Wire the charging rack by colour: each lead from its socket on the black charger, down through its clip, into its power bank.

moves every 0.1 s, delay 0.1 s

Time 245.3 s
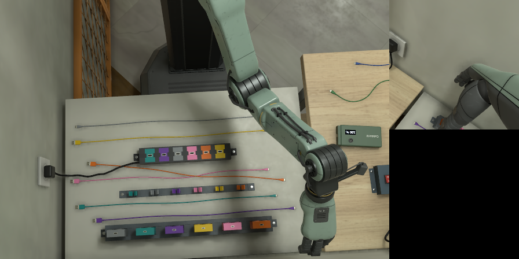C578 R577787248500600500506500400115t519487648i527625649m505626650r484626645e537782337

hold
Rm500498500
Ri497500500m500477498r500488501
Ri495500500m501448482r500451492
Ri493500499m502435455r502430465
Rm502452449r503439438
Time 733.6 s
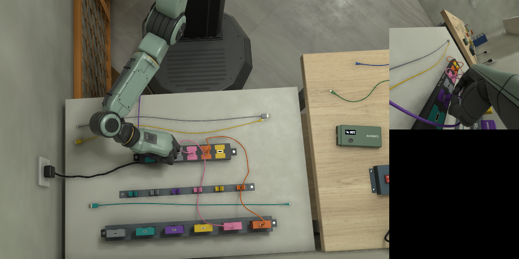C578 R476844297513591462599489506000t521550629i524568631m508552590r486548580e479794388

R500507501500500496500t501502498i501495498m500500497r500500498
R500508501501500495500r500500497
R500509501501500495500t501503499m500500497r500500497
R500510501500500496500t501504499m500500497r500501497
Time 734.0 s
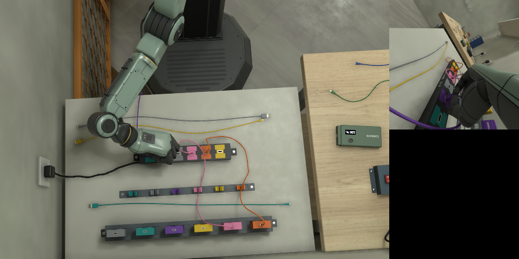C578 R476845297519590462598482506000t522549627i525567630m508553586r487549576e477793387

R500510501500500496500i501495498m500500497
R501509501t502505498i501494498m500500497r500501498
hold
Rt502506498i501493498m500500498r500500498
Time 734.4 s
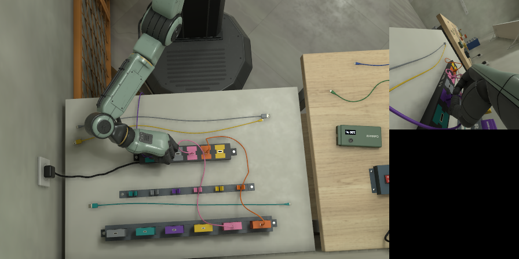C578 R476845297521590461598479506000t521549627i525567630m508553583r486550574e476792387

hold
Rt502507497i501492497m500500498r500500498
R502508501t502504498i501495498m500500499r500500501
R501507501t501495501i499504500m500500503r500499503
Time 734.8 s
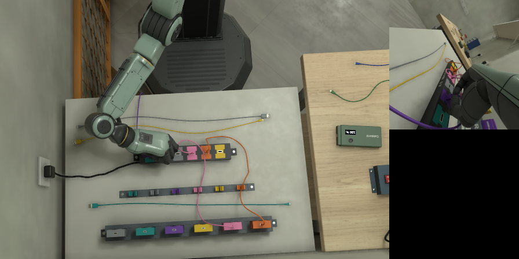C578 R476845297521590461598479506000t521549627i525567629m508553582r486550572e476792387

R501505500t501486502i499511501m500498505r500499506
R501502500t501483503i498513502m500499505r500499506
R500500501t501482504i498512502m500499505
Rt501486503i499505501m500501506
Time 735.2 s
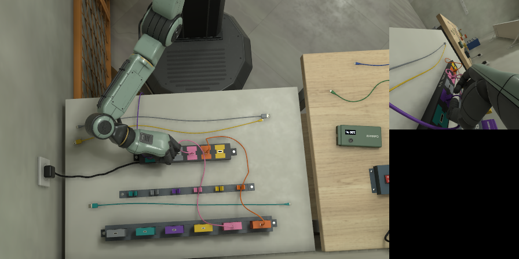C578 R476846298521590462598479506012t522534629i523579631m508551587r487548579e477792387

R499498502t501492501i500501500m500502505
R500497505t500495500m500502504
R500494511t500498500m500501501
R500490517t499501499m500500498
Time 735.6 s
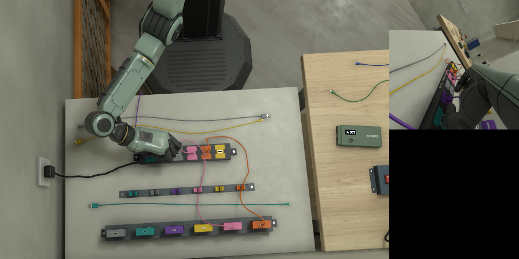C578 R476844300521590462598479506021t523526630i523581631m508553592r487548580e477794389

R501484521501501500500t500502499m500499498
R501480523503504501500t500503499
R501476518507509504500t500503500
R500474510510514507500t500503500
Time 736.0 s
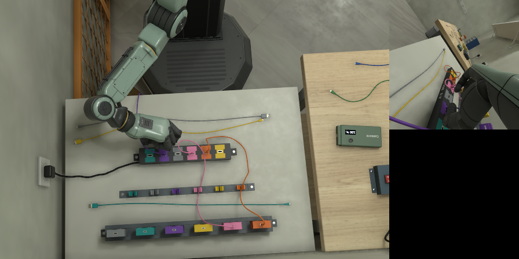C578 R476835309516592465598482497018t523530629i523580631m508552590r487548580e481798397

R500474504512520508500t500503500
R500475502513524508500
R499478506512526508500
R498482512510528507500
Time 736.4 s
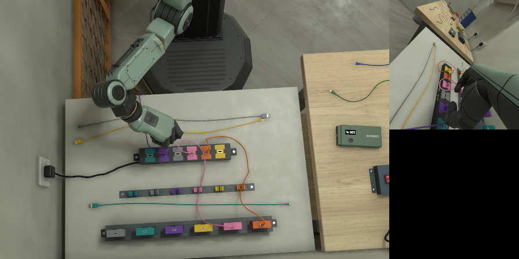C578 R474825312494598481592498462015t523532629i523580631m508552590r487548580e486800400

R497488520509528506500
R496495527509528505500
R494505536510527505500
R492513542510526505500
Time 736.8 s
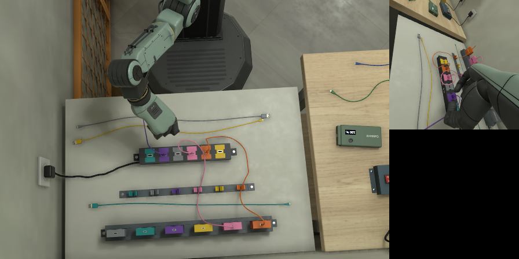C578 R472823325482598501567514427015t523532629i523580631m508552590r487548580e492804410

R492520546511523505500
R493525549513520504500
R494529550514518503500
R495532549515516503500
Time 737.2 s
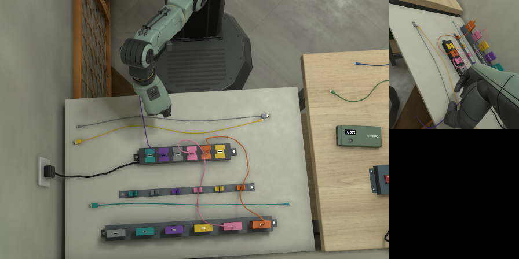C578 R468834350481594528536534413015t523532629i523580631m508552590r487548580e499807425

R497534549515513503500
R498535548516512502500
R500536547517511502500
R502537546517510502500
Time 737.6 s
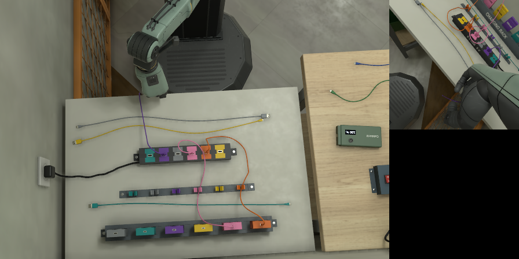C578 R468849373486583553519555419015t523532629i523580631m508552590r487548580e506807437

R503537543517509501500
R503536540517508501500
R503529532513506502500
R503519521509504501500
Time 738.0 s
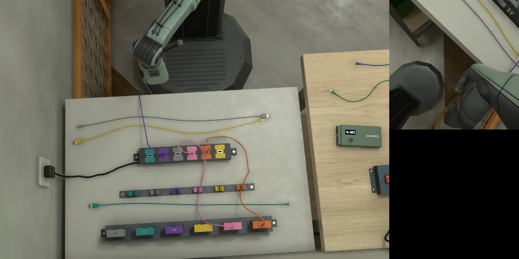C578 R470862389492570571510571430015t523532629i523580631m508552590r487548580e509806443

R502510511505502501500
hold
hold
hold
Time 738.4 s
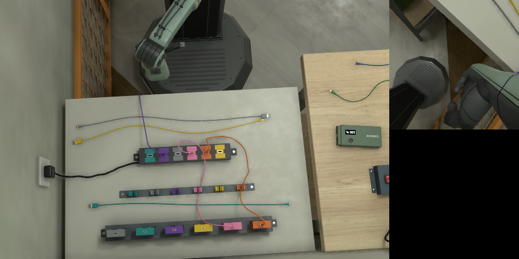C578 R470864391492567574508574433015t523532629i523580631m508552590r487548580e510806443

R500500500t500499503i499502504
Rt500490512i497513514
Rt501474520i497530519
Rt499462516i498534513
Rt499467507i500527504
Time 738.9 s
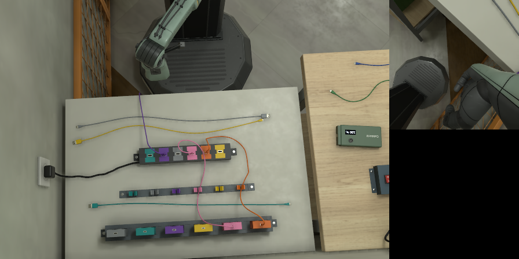C578 R470864391492567574508574433054t523508648i519610650m508552590r487548580e510806443

Rt496481499i500516498
Rt497491498
Rt498496499i500503499
hold
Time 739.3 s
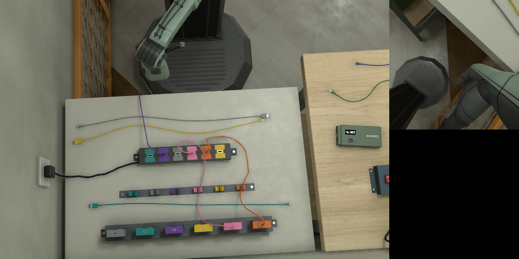C578 R470864391492567574508574433083t519487647i520625648m508552590r487548580e510806443

hold
R500501500
R500504500e500504500
R500509500e500510500
R500514500e500515500
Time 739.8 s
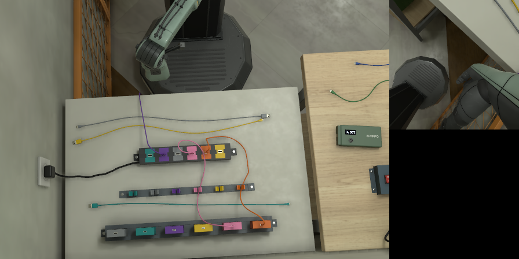C578 R470867391492567574508574433082t519487647i520625648m508552590r487548580e510808443

R500519500e500518500
R500523500e500520500
R500525500e500521500
R500523500e500521500
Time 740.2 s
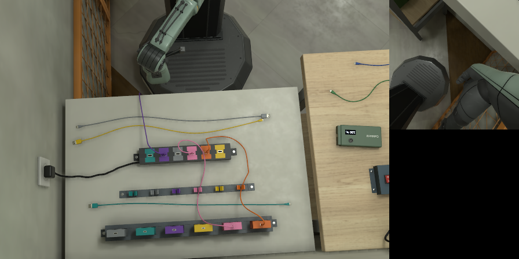C578 R470877392492567574508574433082t519487647i520625648m508552590r487548580e510817443

R500521500e500521500
R500520500e500521500
R500520500e500521500
R500520500e500521500
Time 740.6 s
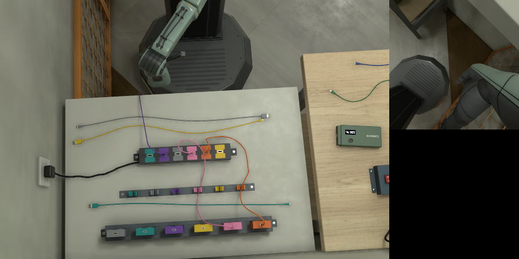C578 R470886392492567574508574433082t519487647i520625648m508552590r487548580e510826443

R500521500e500521500
R500521500e500521500
R500521500e500521500
R500521500e500521500
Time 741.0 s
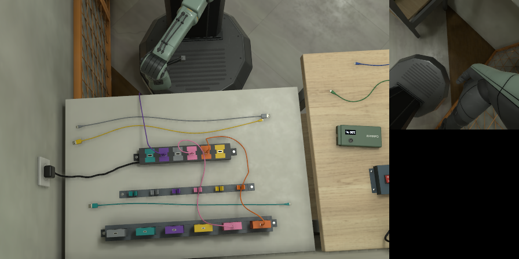C578 R470897392492567574508574433082t519487647i520625648m508552590r487548580e510836443

R500521500e500521500
R500520500e500521500
R500520500e500521500
R500520500e500521500
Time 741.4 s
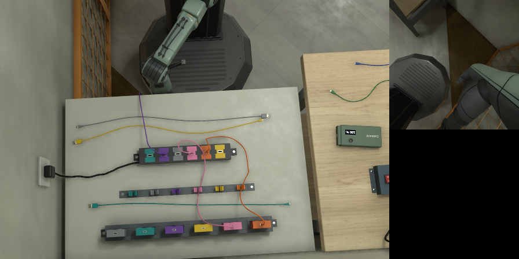C578 R470905392492567574508574433082t519487647i520625648m508552590r487548580e510845443

R500520500e500521500
R500520500e500521500
R500521500e500521500
R500520500e500521499
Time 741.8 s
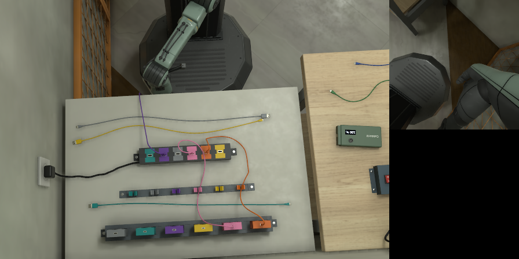C578 R470914392492567574508574433082t519487647i520625648m508552590r487548580e510854443

R500516500e500521499
R500511500e500517499
R500506500
hold
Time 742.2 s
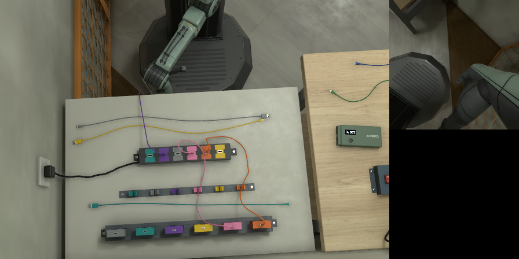C578 R470919391492567574508574433082t519487647i520625648m508552590r487548580e510861443

hold
hold
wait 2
R501505504502501500500t500506501i500492502
R502511510505502500500t500510501i500489502
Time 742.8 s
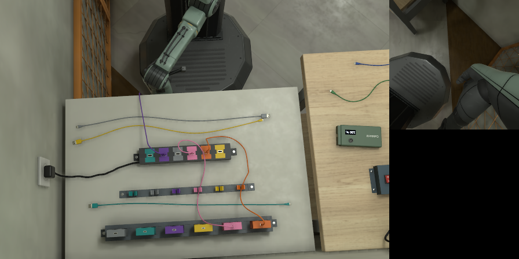C578 R470919392492567574508574434082t519487648i520625648m508552590r487548580e510861443

R503518517509503501500t500512501i500487501
R504525522511504502500t500511500i500488500
R504530524513504504500t500511500i500489500
R504532524515504505500t500511500i500490500
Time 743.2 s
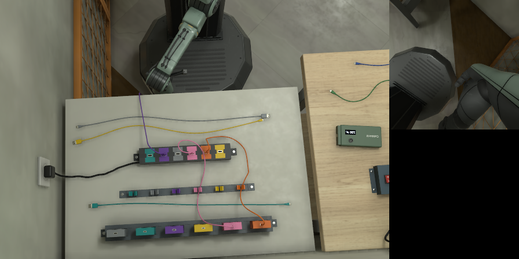C578 R472930402495552585502585448057t520503649i520607650m508552590r487548580e509861443

R504533520516503507500t500511500i500490500
R503533515515502510500t500511500i500489500
R501530507513500512500t500510500i500489500
R500526499511499514500t500510500i500489500
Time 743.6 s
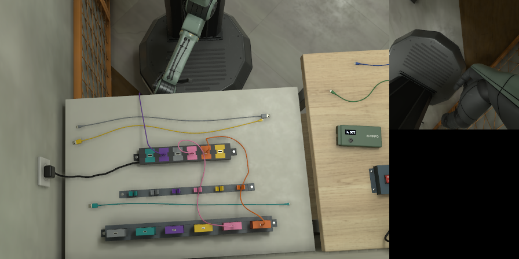C578 R473942409494532595490594467040t520515649i520595650m508552590r487548580e505862436

R500521489507497516500t500509500i500489500
R500515480504494517500t500510500i501489500
R501508472500492517500t500510500i500495500
R503501467496490517500t500500499i500498500
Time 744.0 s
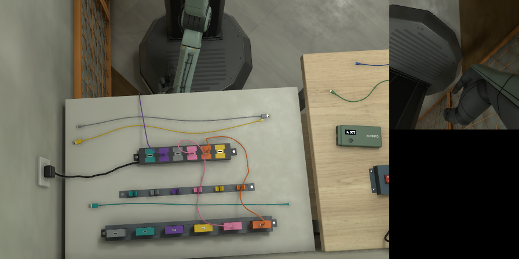C578 R472949401479518596465590476020t519528649i520581650m508552590r487548580e502861422

R505495465493489516500t501507498i501490498m500500498r500500498
R506491463491489514500t500501500i500498500m500500499r500500501
R506487465490489513500t500503501r500500501
R506483466488489512500t499498501i499503501m500500501r500500501
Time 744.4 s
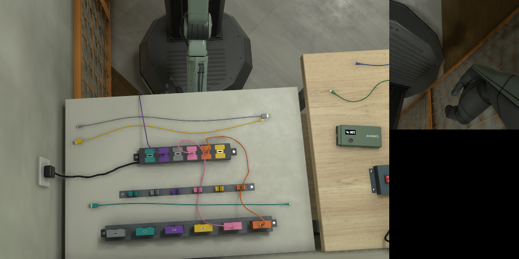C578 R474946384458522588451576458015t520531648i521578650m508552589r487548580e504861418

R504479469487489511500t500508498i501492498m500500499r500500498
R501476471487490511500t500502500i500501500m500500501r500500499
R498474473486491512500
R496472474485493512500r500500501
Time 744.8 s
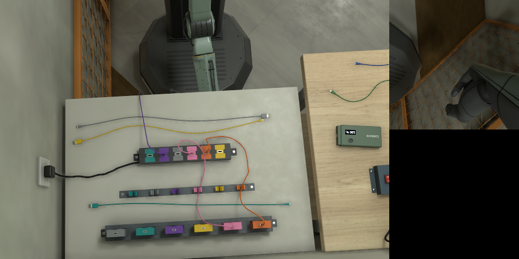C578 R474936370441530575447556436012t520534648i521578650m508552590r487548579e505861422

R493472475484494511500
R491472475484495511500
R490472474484496511500
R489473473484497510500
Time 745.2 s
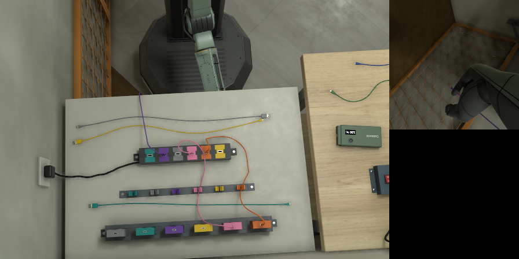C578 R471925360431537563446532422014t519533649i520579650m508552590r487548580e505862426

R489474475485497509500
R490475476486497509500
R492481482489498507500
R495488488493498505500
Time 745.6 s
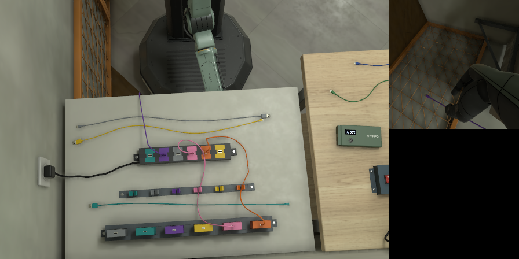C578 R466913347423540550447504415014t519533649i520579650m508552590r487548580e505862425

R498495494497499503500
hold
hold
R498505502500502500500
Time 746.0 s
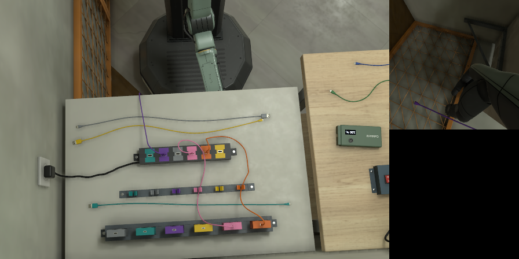C578 R465912346422540549447501415014t519533649i520579650m508552590r487548580e505862425

R497512503500504500500
R495520504500507500500
R493528505500509500500
R492532506500511500500
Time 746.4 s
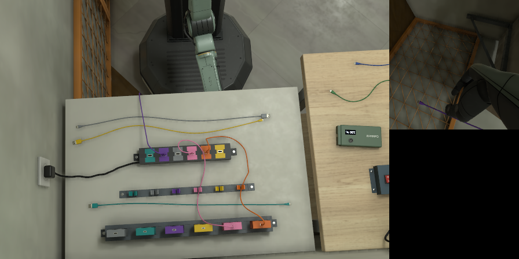C578 R463918347426539555441500420014t519533649i520579650m508552590r487548580e506861419

R491533507500511500500
R490529509500509500500
R490523511499507500500
R488516512499504500500
